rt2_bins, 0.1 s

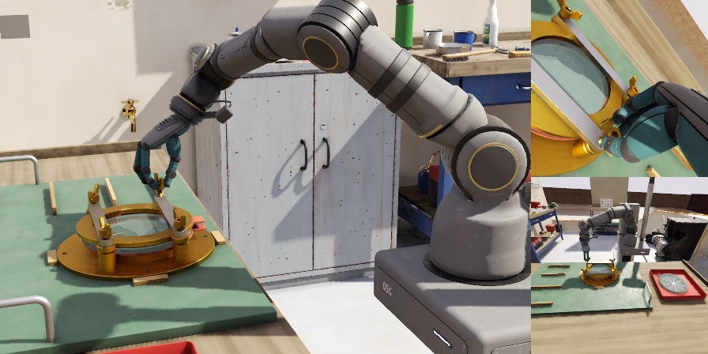R 452 -365 101, 2 -1 -100, 100 5 2, 9, tips 13 29 104, 18 50 105, 3 51 105. Base. Camera 645 873 476, -28 -92 -29, -95 30 -1

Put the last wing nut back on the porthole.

0 129 128 127 128 128 128 255 128 128 128 128 128 128 128 128 128 128 128 128
